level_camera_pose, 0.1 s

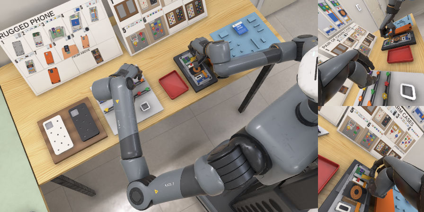R 127 1097 674, -2 100 3, -41 -4 91, 0, tips 17 36 107, 25 55 108, 6 44 66, -13 42 59. L -127 1043 533, 12 98 14, -38 17 -91, 21, tips 17 -28 123, 25 -66 125, 6 -65 125, -14 -66 121. Base. Camera 1147, -3 93 38, 100 3 0
R532774419498600503459496591000t500500500i500500500m500500500r500500500 L468761383512598514462517409021t500500500i500500500m500500500r500500500 B500500500

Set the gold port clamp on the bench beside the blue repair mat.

R528774430498600504456496590000t501503499i500497498
